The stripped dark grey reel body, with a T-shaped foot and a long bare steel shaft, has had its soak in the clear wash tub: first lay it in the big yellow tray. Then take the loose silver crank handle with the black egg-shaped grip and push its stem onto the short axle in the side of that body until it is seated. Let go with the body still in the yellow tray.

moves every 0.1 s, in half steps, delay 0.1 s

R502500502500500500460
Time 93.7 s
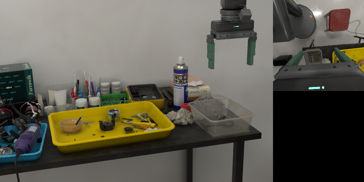C517 R562569521500600500403500476110e630449508

R502504506498506500460
R505512516496516500460
R506522526494526502460
R506528532494534502460
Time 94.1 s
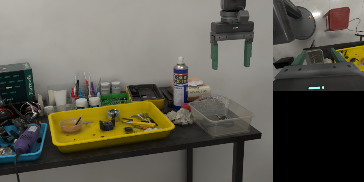C517 R563573524499600497400499491062e628450509

R506530534492536501472
R506530534492536503500
R504530536492536503500
R506530536492536503500
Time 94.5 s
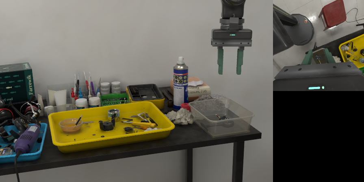C517 R563579531497600492401498515042e622451512

R506530536494536502500
R506530536494538504500
R504530536494538504500
R504530536494536504500
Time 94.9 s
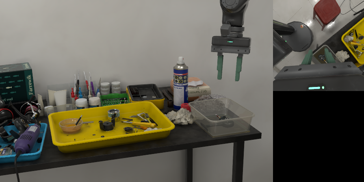C517 R564586539491599488409497542042e616452517

R506530536492536505500
R507530538492536505500
R505532538494536504500
R505532538496538504500
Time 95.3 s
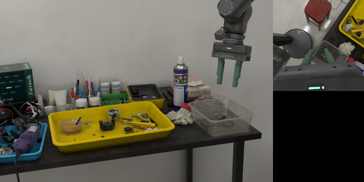C517 R565593547485598486424497565042e610455524

R505530538494538504500
R505530538494536506500
R505530538496536506500
R507530538496536504500
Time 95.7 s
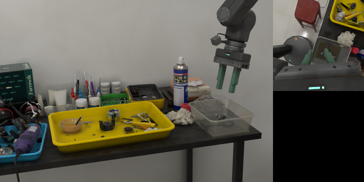C517 R566600555477597488446498584042e604458532

R507530538494536506500
R505532540494538506500
R505544538496536506500
R504560532498534506500
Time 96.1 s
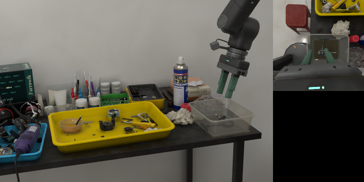C517 R567608563470595491471500596042e600464542

R503566522498528506500
R503558512498518504500
R504538504
R504514498500502500500
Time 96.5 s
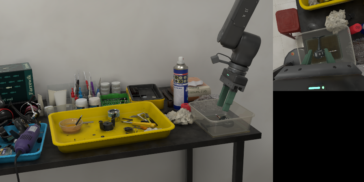C517 R567620567466594495485500599042e592472553

R502500498
hold
hold
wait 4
R490522499
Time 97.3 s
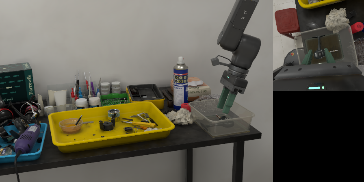C517 R567620567466594495486500599042e592473553

R478546497500500502500
R474556498
R478552499
R486538499
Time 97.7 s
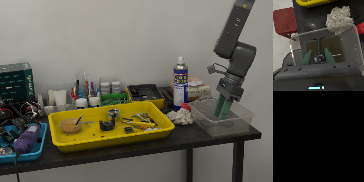C517 R562630566466594495486500599042e583482559

R492522499
R498508498
hold
hold
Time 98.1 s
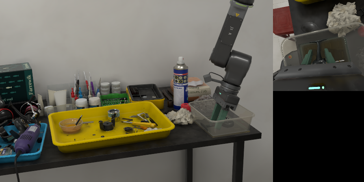C517 R560635566466594495486500599042e581485561

R502498498500500500460
R502498498500500500460
R502498500500500500460
hold
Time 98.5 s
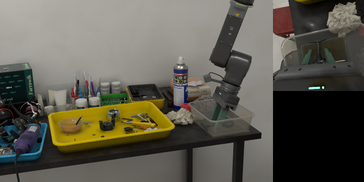C517 R560635566466594495486500599036e581485561

R502500500500500500464
hold
hold
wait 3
R502474498
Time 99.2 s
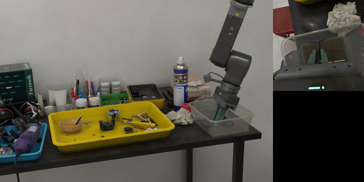C517 R561635566466594495486500599014e581485561

R502446498
R502424498
R502416500
R502426500
